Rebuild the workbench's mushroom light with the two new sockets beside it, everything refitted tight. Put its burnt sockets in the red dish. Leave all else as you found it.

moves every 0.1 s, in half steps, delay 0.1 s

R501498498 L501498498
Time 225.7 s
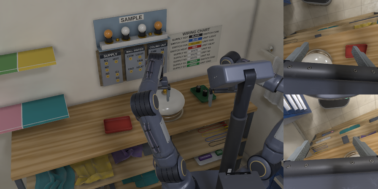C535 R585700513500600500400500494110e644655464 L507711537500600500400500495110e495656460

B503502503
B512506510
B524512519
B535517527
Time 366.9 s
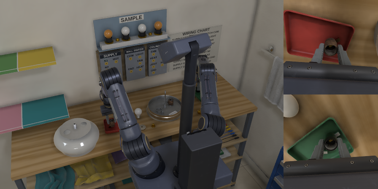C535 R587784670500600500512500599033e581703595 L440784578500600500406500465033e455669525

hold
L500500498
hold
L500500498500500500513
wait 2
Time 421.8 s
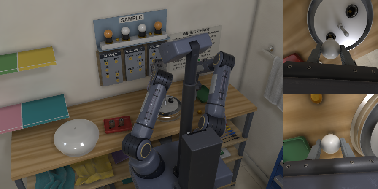C535 R569781633499600500403499475046e597677575 L515762611500600499596500471046e515680537

L499534496
L500524498
L497518497
hold
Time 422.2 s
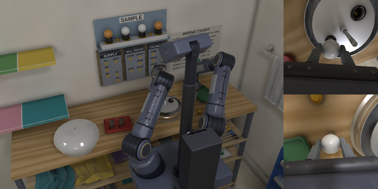C535 R569781633499600500403499475046e597677575 L514769611500600499597500476047e516682538

hold
hold
L500506498500550500500
L499506496500598500500
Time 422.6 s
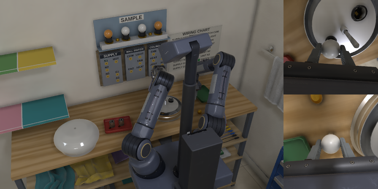C535 R569781633499600500403499475046e597677575 L514769611500600500593500462046e515681538

L499506496500616500500
L499506496500620500500
L499506496500620500500
L499506496500622500500
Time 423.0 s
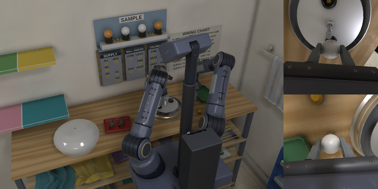C535 R569781633499600500403499475046e597677575 L514770611500600500532500405046e508679539

L499504496500622500500
L499504496498620500500
L499504496498620500500
L499504496500620498500
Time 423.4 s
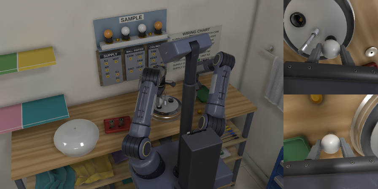C535 R569781633499600500403499475046e597677575 L514770611499600500445500416046e500678541

L499504496500618498500
L500504498498620500500
L500504498500618500500
L500504498500618500500
